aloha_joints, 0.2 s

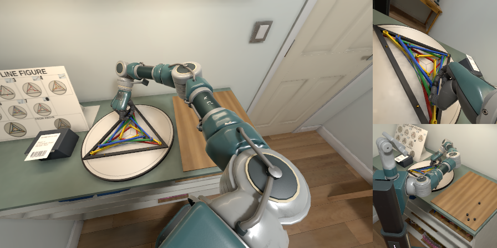R joints 87 31 -99 49 134 -88 -101, 611 -150 47, -3 4 -100, -42 91 5, 4, tips 18 33 106, 18 59 108, 7 45 63, -10 43 56, -22 42 51. Torso joints 625. Base. Head -45 51. Camera 108 -57 520, 44 -44 -78, -71 -71 0
[1.523, 0.534, -1.720, 0.847, 2.342, -1.532, -1.766, 0.04, 0.018, 0.033, 0.106, 0.018, 0.059, 0.108, 0.007, 0.045, 0.063, -0.010, 0.043, 0.056, -0.022, 0.042, 0.051, 0.625, 0.000, 0.000, 0.000, -0.784, 0.892]

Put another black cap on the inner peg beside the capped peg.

[1.523, 0.534, -1.720, 0.848, 2.342, -1.532, -1.766, 0.07, 0.018, 0.031, 0.106, 0.018, 0.060, 0.108, 0.007, 0.045, 0.063, -0.010, 0.042, 0.056, -0.021, 0.042, 0.051, 0.625, 0.000, 0.000, 0.001, -0.782, 0.891]
